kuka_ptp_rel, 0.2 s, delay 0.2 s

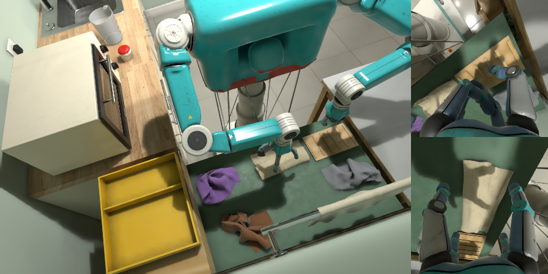R joints 60 17 -81 96 60 -84 -59, 331 -8 851, 0 0 -100, -87 50 0, 126, tips 0 -72 124, 70 0 125, 0 72 123, -70 0 124. L joints 39 59 -76 131 50 -80 3, 262 243 850, 1 0 -100, -19 98 0, 35, tips 0 28 123, -17 0 77, 0 -20 123, 12 0 98. Torso joints 539. Base. Camera 670 -264 1773, -48 0 -88, 25 96 -14

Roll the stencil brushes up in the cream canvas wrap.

R: PTP_REL {A1 -0.53, A2 -0.97, A3 -0.25, A4 -2.02, A5 -0.57, A6 0.74, A7 0.27}
R: GRIP(107.3)
R: SET_thumb({thumb_x 0.0, thumb_y 2.0, thumb_z -0.3})
R: SET_index({index_x -4.2, index_y 0.0, index_z 0.1})
R: SET_middle({middle_x 0.0, middle_y -2.3, middle_z -0.3})
R: SET_ring({ring_x 2.4, ring_y 0.0, ring_z -0.1})
L: GRIP(34.4)
